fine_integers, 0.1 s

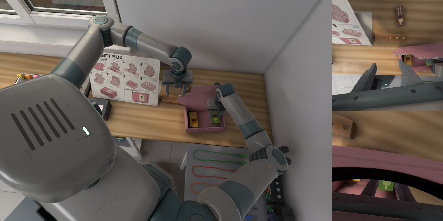R 628 -145 63, 2 -5 -100, 59 -81 5, 45. L 530 74 239, -2 2 -100, 60 -80 -3, 70. Base. Camera 107 -161 1056, 35 24 -90, 57 -82 0
62826,-14499,6257,29406,9550,98,4474,53044,7408,23888,-29521,-9919,145,6963,0,0,0

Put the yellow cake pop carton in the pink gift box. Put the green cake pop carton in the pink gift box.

62774,-14605,2439,29397,9554,168,4336,58533,11111,23182,-29511,-10202,130,6963,2,-3,1
